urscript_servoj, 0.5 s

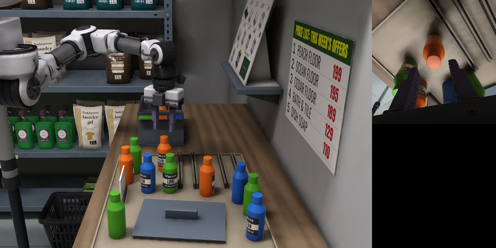R joints -74 102 84 122 -103 -89 -114, 635 87 160, -1 0 -100, 92 -40 -1, 42. Torso joints 646. Base. Camera 668 -1063 587, 3 94 -34, 100 -3 1
servoj([-1.2999, 1.7718, 1.4664, 2.1225, -1.8025, -1.5559, -1.9954])
rq_move(158)
set_torso([0.646])
set_base([0.000, 0.000, 0.0000])

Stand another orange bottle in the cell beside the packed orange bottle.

servoj([-1.3023, 1.7459, 1.5006, 2.1326, -1.7607, -1.5347, -1.9971])
set_base([0.000, 0.000, -0.0001])
